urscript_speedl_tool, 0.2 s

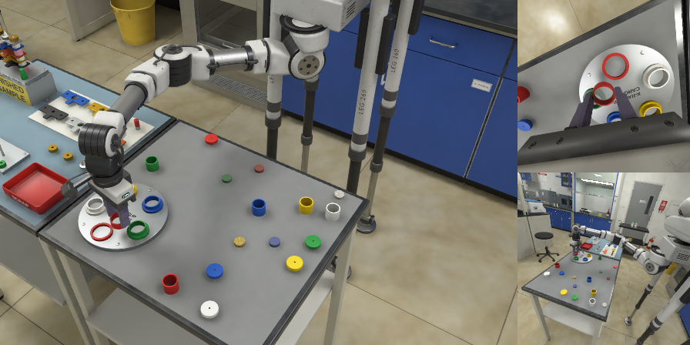R -321 908 816, 0 100 -1, -74 0 67, 39. Base. Camera 972, 0 69 73, 100 0 0

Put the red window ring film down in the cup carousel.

speedl(in_tool([0.111, 0.104, 0.029, 0.00, 0.00, 0.00]), a=5)
rq_move(174)
set_base([0.000, 0.000, 0.00])
